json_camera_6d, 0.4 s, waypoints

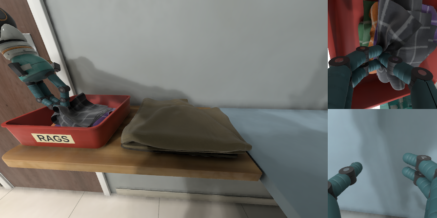R 476 -34 105, 0 91 41, -17 -41 90, 59, tips 0 -39 146, 12 38 147, -12 38 147. L -321 -16 351, 38 84 39, 92 -34 -18, 0, tips 0 4 144, 12 -8 146, -12 -9 145. Base. Head 30 25. Camera 171, 0 -91 -42
{"right": {"position": [0.476, -0.034, 0.105], "rotation": [-0.985, 0.074, -0.156, -0.172, -0.405, 0.898], "gripper": 0.059, "thumb": [0.000, -0.039, 0.146], "index": [0.012, 0.038, 0.147], "middle": [-0.012, 0.038, 0.147]}, "left": {"position": [-0.321, -0.016, 0.351], "rotation": [0.023, -0.428, 0.903, 0.924, -0.336, -0.183], "gripper": 0.000, "thumb": [0.000, 0.004, 0.144], "index": [0.012, -0.008, 0.146], "middle": [-0.012, -0.009, 0.145]}, "base": [0.000, 0.000, 0.000], "head": [0.524, 0.435]}

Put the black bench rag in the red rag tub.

{"right": {"position": [0.476, -0.034, 0.104], "rotation": [-0.987, 0.067, -0.143, -0.158, -0.406, 0.900], "gripper": 0.060, "thumb": [0.000, -0.039, 0.146], "index": [0.012, 0.038, 0.147], "middle": [-0.012, 0.038, 0.147]}, "left": {"position": [-0.324, -0.013, 0.353], "rotation": [0.025, -0.428, 0.903, 0.942, -0.292, -0.164], "gripper": 0.000, "thumb": [0.000, -0.022, 0.127], "index": [0.012, 0.013, 0.134], "middle": [-0.012, 0.012, 0.135]}, "base": [0.000, 0.000, 0.000], "head": [0.524, 0.435]}
